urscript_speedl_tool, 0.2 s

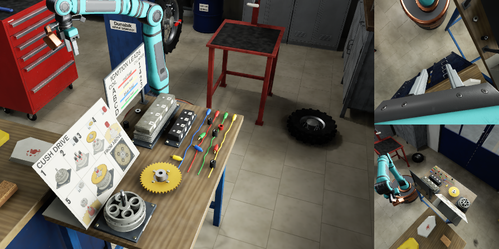R -537 741 1504, 5 100 6, 75 0 -66, 46. Base. Camera 1055, 0 62 79, 100 0 0

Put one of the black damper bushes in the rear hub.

speedl(in_tool([-0.014, 0.128, 0.145, -0.04, 0.23, 0.68]), a=5)
rq_move(149)
set_base([0.000, 0.000, 0.00])
